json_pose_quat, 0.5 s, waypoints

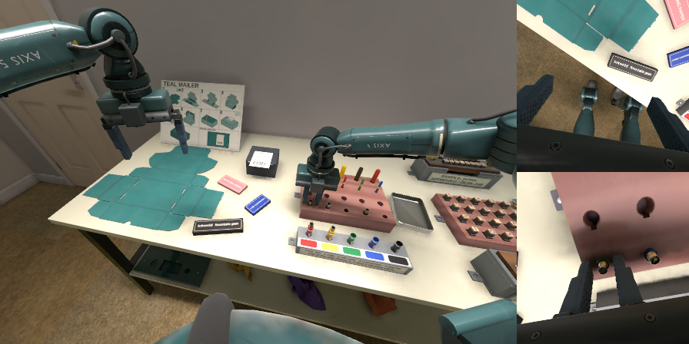R 477 -251 67, 0 0 -100, -39 -92 0, 25. L 506 139 281, 0 0 -100, 0 -100 0, 110. Base. Camera 113 -16 514, 76 -14 -64, -19 -98 0
{"right": {"position": [0.477, -0.251, 0.067], "rotation": [0.001, -0.980, 0.197, -0.002], "gripper": 0.025}, "left": {"position": [0.506, 0.139, 0.281], "rotation": [0.000, 1.000, 0.000, 0.000], "gripper": 0.110}, "base": [0.000, 0.000, 0.000]}

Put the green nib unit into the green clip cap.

{"right": {"rotation": [-0.003, -0.980, 0.201, -0.003], "gripper": 0.000}}
